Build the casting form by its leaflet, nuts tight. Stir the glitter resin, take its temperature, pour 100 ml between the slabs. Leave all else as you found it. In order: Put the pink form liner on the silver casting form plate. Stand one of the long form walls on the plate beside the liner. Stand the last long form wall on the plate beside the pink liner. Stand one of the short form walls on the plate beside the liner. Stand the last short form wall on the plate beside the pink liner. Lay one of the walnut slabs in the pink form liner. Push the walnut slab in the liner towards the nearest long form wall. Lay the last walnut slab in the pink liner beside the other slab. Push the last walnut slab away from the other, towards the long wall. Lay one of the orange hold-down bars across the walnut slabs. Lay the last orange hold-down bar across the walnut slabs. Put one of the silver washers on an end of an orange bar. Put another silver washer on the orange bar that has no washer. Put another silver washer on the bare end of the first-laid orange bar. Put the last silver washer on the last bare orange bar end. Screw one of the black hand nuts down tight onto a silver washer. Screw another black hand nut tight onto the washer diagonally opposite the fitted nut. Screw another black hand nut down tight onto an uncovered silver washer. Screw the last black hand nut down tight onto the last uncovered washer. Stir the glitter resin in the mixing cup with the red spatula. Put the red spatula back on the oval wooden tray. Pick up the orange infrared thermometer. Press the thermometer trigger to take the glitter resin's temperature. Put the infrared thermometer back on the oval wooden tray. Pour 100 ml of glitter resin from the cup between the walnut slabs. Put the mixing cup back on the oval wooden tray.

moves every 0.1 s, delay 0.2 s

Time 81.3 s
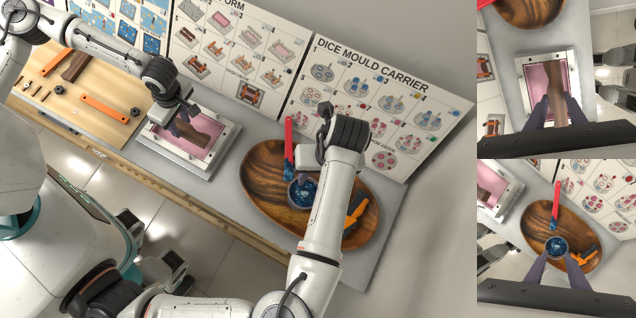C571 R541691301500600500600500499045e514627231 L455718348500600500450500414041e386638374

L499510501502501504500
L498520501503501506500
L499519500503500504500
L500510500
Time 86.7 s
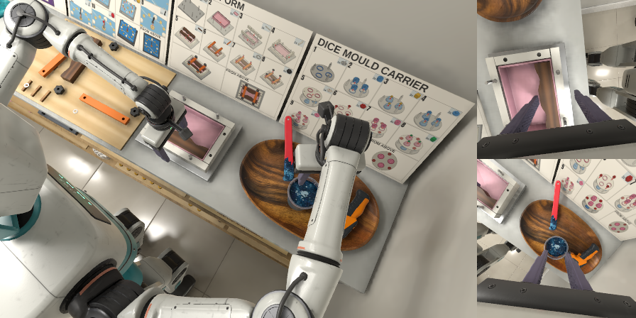C571 R541691301500600500600500499045e514627231 L450728339500600500449501414091e386642375

L464489533500517501500e456496516
L457498540499520501500e448504517
L456502541500522501500e446508514
L456503541501522501500e444509510
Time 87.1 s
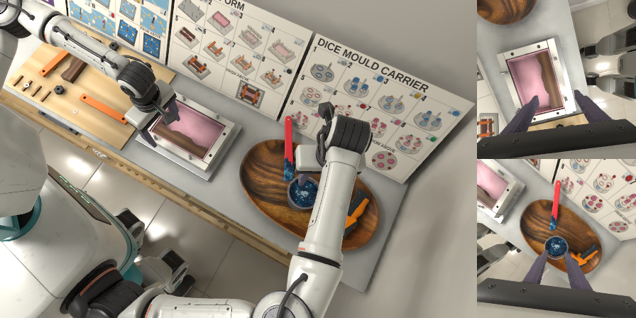C571 R541691301500600500600500499045e514627231 L441717347500600500437501422087e374637379

L455503540500522501500e446510505
L456503541500522501500e447511501
L456502541501522501500e449511497
L456502541501522501500e451510493
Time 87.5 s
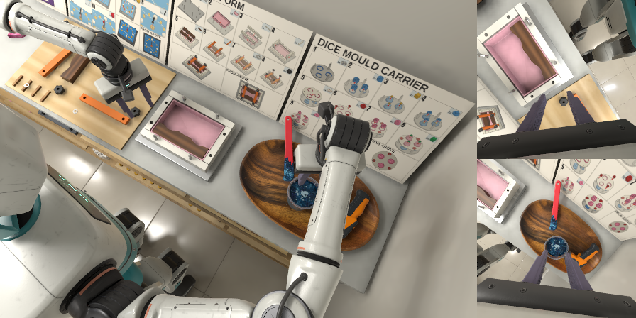C571 R541691301500600500600500499045e514627231 L422718365500600500415500447054e349641384

L456502541501522501500e455512491
L456502541500521500500e460513489
L456503541500522500500e464510487
L456503541501522501500
